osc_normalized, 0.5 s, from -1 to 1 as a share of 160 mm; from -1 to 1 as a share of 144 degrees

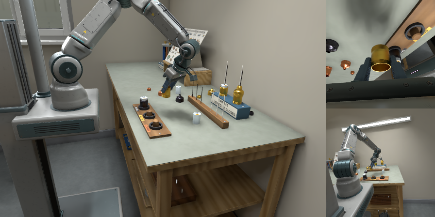R 488 -6 126, -28 42 -86, -82 -57 -1, 41. Base. Camera 215 -931 432, 25 89 -39, 97 -26 2

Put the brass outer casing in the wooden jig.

[-0.315, -0.451, -0.214, 0.001, 0.001, 0.064, 0.45, 0.000, 0.000, 0.000]
